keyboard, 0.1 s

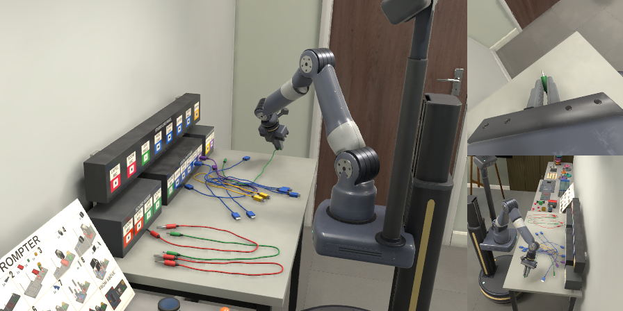R 211 690 2044, 33 82 47, 82 -1 -57, 10. Base. Camera 758, 1 34 94, 100 -3 0

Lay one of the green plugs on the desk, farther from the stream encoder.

> d1 f10 w2 x10
